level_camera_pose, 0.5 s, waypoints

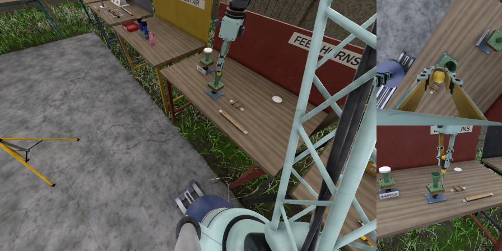R 198 442 734, -5 100 2, 44 1 90, 31. Camera 710, 0 84 55, 100 0 0
R550610434495600502544501590031

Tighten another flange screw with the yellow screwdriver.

R551611434495600500518501598000
